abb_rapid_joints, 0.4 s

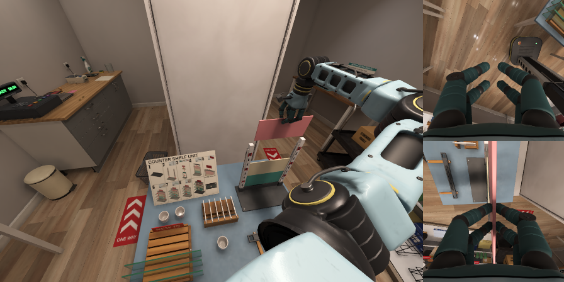R joints 40 111 -41 78 105 -89 5, 317 -663 1292, 9 -5 -99, 86 -50 10, 0, tips 19 -7 130, 19 7 130, -19 7 130, -19 -7 130. L joints 95 133 -84 130 -86 100 -93, 204 499 1226, 0 0 -100, 0 -100 0, 12, tips 19 15 131, 19 -14 131, -19 -14 131, -19 14 131. Torso joints 917. Base. Head -40 40. Camera 116 -56 1627, 59 -49 -64, -64 -77 0
T_ROB_R: MoveAbsJ [40.5,110.9,-40.9,78.1,104.7,-88.7,5.4], vmax, fine, tool0;
T_ROB_R: g_MoveTo 0.0;
T_ROB_R: Set_thumb [18.7,-7.3,130.0];
T_ROB_R: Set_index [18.6,7.4,130.5];
T_ROB_R: Set_middle [-18.6,7.3,130.4];
T_ROB_R: Set_ring [-18.6,-7.4,130.2];
T_ROB_L: MoveAbsJ [95.3,132.5,-84.3,129.7,-86.5,99.8,-92.5], vmax, fine, tool0;
T_ROB_L: g_MoveTo 12.3;
T_ROB_L: Set_thumb [18.6,14.5,131.2];
T_ROB_L: Set_index [18.6,-13.9,131.1];
T_ROB_L: Set_middle [-18.6,-13.9,131.1];
T_ROB_L: Set_ring [-18.6,14.2,131.1];
Set_torso [917.2];
Set_base [0.0,0.0,0.0];
Set_head [-40.0,40.0];

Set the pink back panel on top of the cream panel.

T_ROB_R: MoveAbsJ [40.9,109.4,-43.5,75.9,106.1,-87.5,3.5], vmax, fine, tool0;
T_ROB_R: Set_thumb [18.7,13.1,118.6];
T_ROB_R: Set_index [18.6,-23.4,109.3];
T_ROB_R: Set_middle [-18.6,-23.4,109.3];
T_ROB_R: Set_ring [-18.6,23.0,109.2];
T_ROB_L: MoveAbsJ [95.3,132.5,-84.3,129.6,-86.5,99.8,-92.6], vmax, fine, tool0;
T_ROB_L: g_MoveTo 12.6;
T_ROB_L: Set_thumb [18.6,14.7,131.3];
T_ROB_L: Set_index [18.6,-13.9,131.2];
T_ROB_L: Set_middle [-18.6,-13.9,131.2];
T_ROB_L: Set_ring [-18.6,14.6,131.2];
